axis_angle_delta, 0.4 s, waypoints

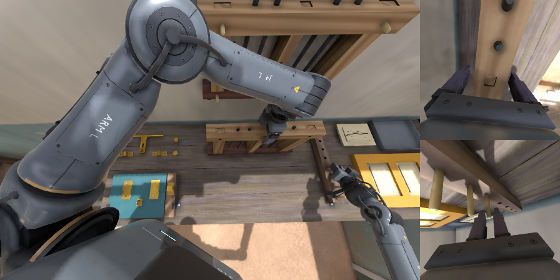R 608 -464 96, 70 0 -71, 0 100 0, 19. L 519 -54 276, 0 0 -100, -86 -50 0, 87. Base. Camera 208 26 812, 30 16 -94, 48 -88 0

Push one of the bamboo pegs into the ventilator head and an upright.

right position: 0.3 0.0 -0.3; rotation: -0.52 -0.45 -0.72 0.1; gripper: 0.0
left position: 0.0 -0.1 -1.4; rotation: -0.88 -0.48 -0.02 0.5; gripper: 4.7
base: 0.0 0.0 0.0
